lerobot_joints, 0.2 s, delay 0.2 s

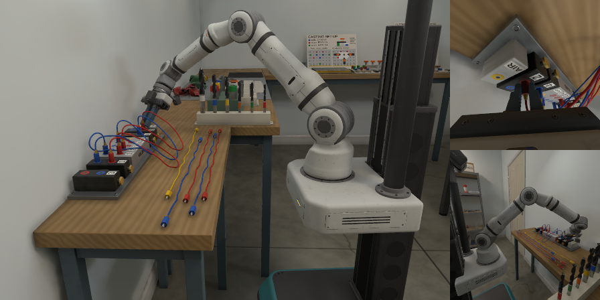R joints 36 41 80 46 64 -109, 664 -256 78, 41 50 -76, -77 64 0, 13. Torso joints 361. Base. Camera 397 1028 411, -2 -94 -33, -100 3 -2
{"j1.pos": 35.7, "j2.pos": 41.3, "j3.pos": 79.8, "j4.pos": 45.8, "j5.pos": 64.3, "j6.pos": -108.6, "grip.pos": 12, "t1.pos": 361.5, "forward.pos": 0.0, "left.pos": 0.0, "turn_left.pos": 0.0}

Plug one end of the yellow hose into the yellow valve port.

{"j1.pos": 36.1, "j2.pos": 41.0, "j3.pos": 79.8, "j4.pos": 46.2, "j5.pos": 65.0, "j6.pos": -108.8, "grip.pos": 21, "t1.pos": 361.9, "forward.pos": 0.1, "left.pos": 0.0, "turn_left.pos": 0.0}
